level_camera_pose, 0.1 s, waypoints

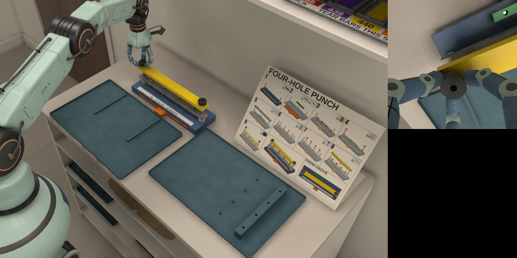R -203 992 1301, 1 100 0, -14 0 -99, 27, tips 0 -21 146, 20 11 146, -17 11 147. Base. Camera 1125, 0 73 69, 100 0 0
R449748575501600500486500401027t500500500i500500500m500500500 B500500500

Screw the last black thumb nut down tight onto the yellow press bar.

R449748575501600500536499407035t500496500i503502500m497502500
